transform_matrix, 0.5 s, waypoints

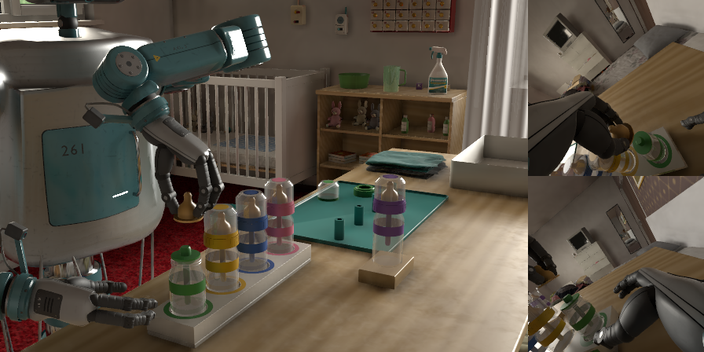R 500 -141 884, 6 96 -26, 100 -6 0, 73, tips 15 3 124, 21 91 126, 4 90 126. L 505 -41 1002, -1 0 -100, -85 -53 0, 24, tips 14 -28 124, 21 -67 125, 4 -67 125. Base. Camera 1260 -578 1291, -71 66 -25, 68 73 -1
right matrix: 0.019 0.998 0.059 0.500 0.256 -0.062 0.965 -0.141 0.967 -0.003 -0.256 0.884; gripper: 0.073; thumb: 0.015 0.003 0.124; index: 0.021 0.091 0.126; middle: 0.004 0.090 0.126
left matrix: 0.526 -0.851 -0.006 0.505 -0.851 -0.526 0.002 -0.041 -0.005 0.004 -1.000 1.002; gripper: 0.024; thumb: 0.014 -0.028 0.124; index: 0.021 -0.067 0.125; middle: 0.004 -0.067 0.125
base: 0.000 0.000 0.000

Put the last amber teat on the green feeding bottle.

right matrix: 0.019 0.998 0.059 0.500 0.256 -0.062 0.965 -0.141 0.967 -0.003 -0.257 0.884
left matrix: 0.524 -0.852 0.001 0.508 -0.852 -0.524 -0.004 -0.047 0.004 0.001 -1.000 0.961; gripper: 0.009; thumb: 0.015 -0.037 0.122; index: 0.021 -0.061 0.124; middle: 0.004 -0.064 0.124
